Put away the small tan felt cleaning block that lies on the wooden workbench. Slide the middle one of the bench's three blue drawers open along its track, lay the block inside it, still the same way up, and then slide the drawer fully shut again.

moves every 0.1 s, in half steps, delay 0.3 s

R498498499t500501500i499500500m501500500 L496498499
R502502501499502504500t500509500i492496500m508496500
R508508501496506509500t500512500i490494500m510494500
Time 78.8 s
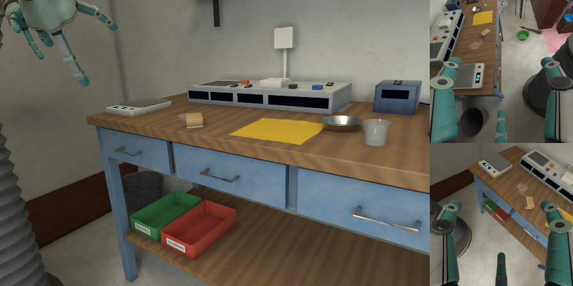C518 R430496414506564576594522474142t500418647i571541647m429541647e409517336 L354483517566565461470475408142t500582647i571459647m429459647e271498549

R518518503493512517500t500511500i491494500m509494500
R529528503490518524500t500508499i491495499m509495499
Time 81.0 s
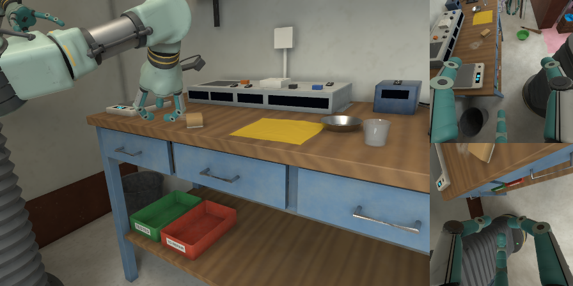C518 R468536418475579556497557418032t500472646i519511645m481511645e425504348 L354483517566565461470475408142t500582647i571459647m429459647e271498549

R523534503498540516500i514508506m486508506
R519530501499542514500
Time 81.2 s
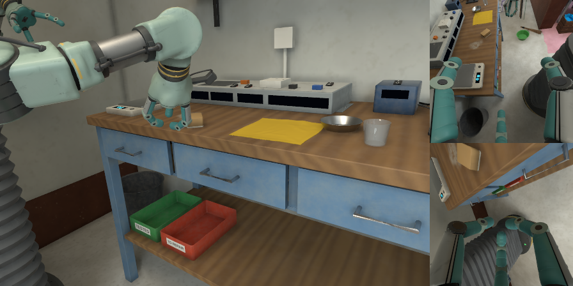C518 R472542418476577558483556419012t500481643i510506641m490506641e425507351 L354483517566565461470475408142t500582647i571459647m429459647e271498549

R517528500497542514500
R513526501497542514500
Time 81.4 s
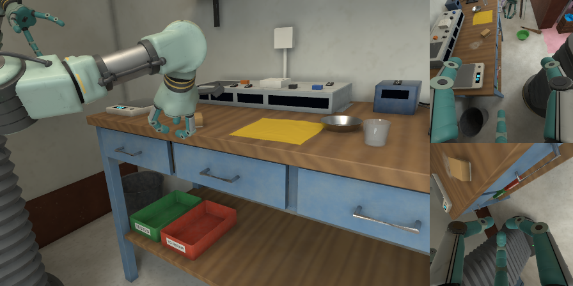C518 R474545419479576561469554422032t500474646i520512645m480512645e424511352 L354483517566565461470475408142t500582647i571459647m429459647e271498549

R513522501497542514500
R510522502497542512500e481540510
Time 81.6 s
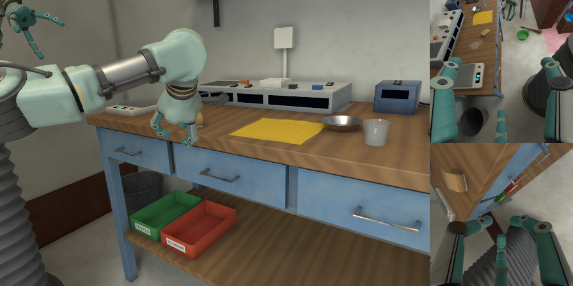C518 R476547419482576563459552425037t500474646i523513647m477513647e424512353 L354483517566565461470475408142t500582647i571459647m429459647e271498549

R510518502497542512500e482540512
R508520501496542511500
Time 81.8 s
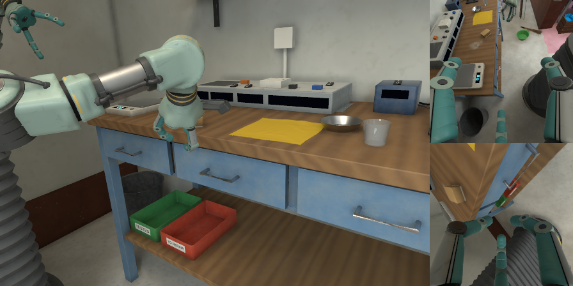C518 R478551419489576564444548433038t500473647i523513647m477513647e421517353 L354483517566565461470475408142t500582647i571459647m429459647e271498549

R508518501496542511500
R510518502496542511500
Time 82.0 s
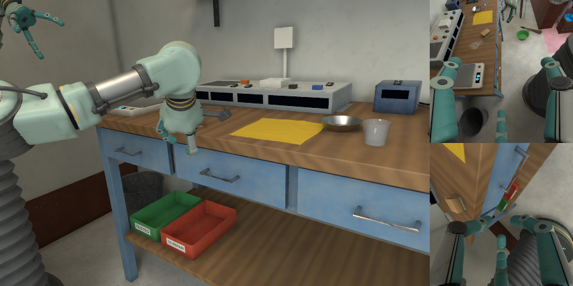C518 R479552419493576564436546439038t500473647i523513647m477513647e420519353 L354483517566565461470475408142t500582647i571459647m429459647e271498549

R510518502496542511500
R510518502495542513500
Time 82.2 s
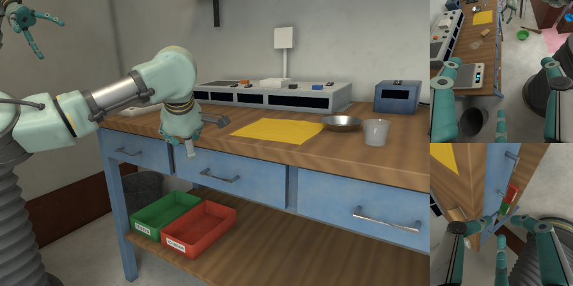C518 R480555420499577564426542447038t500473647i523513647m477513647e418523354 L354483517566565461470475408142t500582647i571459647m429459647e271498549

R508518501495544513500
R510516502497544512500e487530521
